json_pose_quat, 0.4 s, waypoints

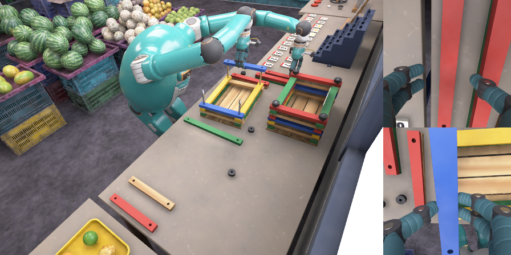R 429 112 961, 1 0 -100, -7 -100 -1, 22, tips 0 -19 144, 12 20 146, -12 20 145. L 662 294 851, 0 1 -100, -15 -99 -1, 62, tips 0 40 145, 12 -39 146, -12 -39 146. Base. Camera 745 -940 1585, -39 61 -69, 89 45 -10
{"right": {"position": [0.429, 0.112, 0.961], "rotation": [0.002, -0.999, 0.037, -0.006], "gripper": 0.022, "thumb": [0.000, -0.019, 0.144], "index": [0.012, 0.020, 0.146], "middle": [-0.012, 0.020, 0.145]}, "left": {"position": [0.662, 0.294, 0.851], "rotation": [0.006, -0.997, 0.074, -0.002], "gripper": 0.062, "thumb": [0.000, 0.040, 0.145], "index": [0.012, -0.039, 0.146], "middle": [-0.012, -0.039, 0.146]}, "base": [0.000, 0.000, 0.000]}

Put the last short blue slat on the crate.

{"right": {"position": [0.428, 0.111, 0.944], "rotation": [0.002, -0.999, 0.036, -0.005], "gripper": 0.007, "thumb": [0.000, 0.005, 0.133], "index": [0.012, -0.001, 0.138], "middle": [-0.012, 0.000, 0.138]}, "left": {"middle": [-0.012, -0.038, 0.146]}}
